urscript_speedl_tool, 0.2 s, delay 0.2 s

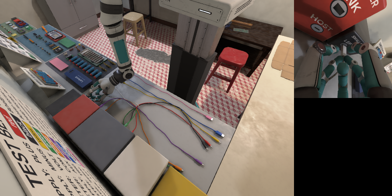R -339 627 485, -84 42 -35, -41 -7 91, 24, tips 0 -29 146, 28 -9 147, 5 8 147, 12 -17 93, -7 -2 145. Base. Camera 669, -2 80 60, 100 3 0

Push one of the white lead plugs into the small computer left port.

speedl(in_tool([0.001, -0.001, 0.003, 0.00, 0.00, 0.00]), a=5)
rq_move(220)
set_thumb([0.000, 0.000, 0.000])
set_index([0.000, 0.000, 0.000])
set_middle([-0.005, 0.006, 0.001])
set_ring([0.000, 0.000, 0.000])
set_little([0.016, -0.004, -0.008])
set_base([0.000, 0.000, 0.00])
